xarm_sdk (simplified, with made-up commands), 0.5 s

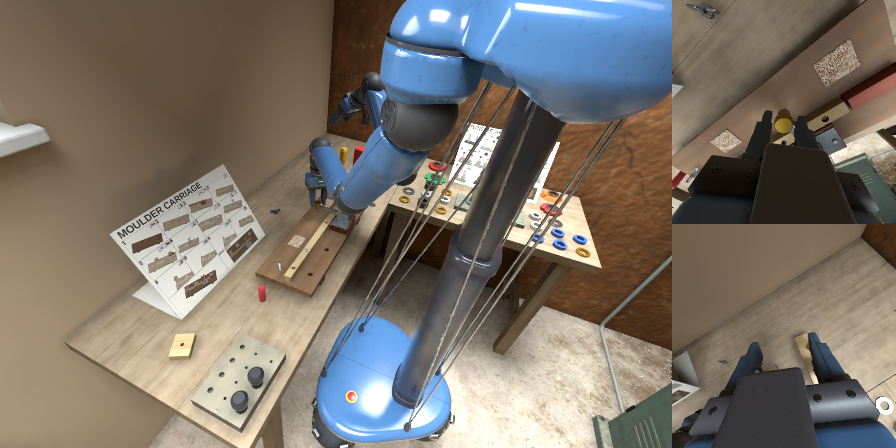R 466 -451 345, 59 -26 -76, -41 -91 0, 66. L 425 -189 114, 0 1 -100, -73 -68 -1, 33. Base. Camera 18 721 814, 26 -73 -63, -92 -39 8
right.set_servo_cartesian([465.6, -451.0, 344.7, -179.9, -40.3, -24.0])
right.set_gripper_position(598)
left.set_servo_cartesian([425.1, -188.6, 113.5, -179.7, 0.2, -47.1])
left.set_gripper_position(302)
base.move(0.0, 0.0, 0.0)

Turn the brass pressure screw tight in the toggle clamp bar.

right.set_servo_cartesian([465.9, -450.9, 344.6, -179.9, -40.3, -24.0])
left.set_servo_cartesian([425.4, -187.9, 114.0, -179.8, 0.0, 20.5])
base.move(-0.2, -0.1, 0.0)
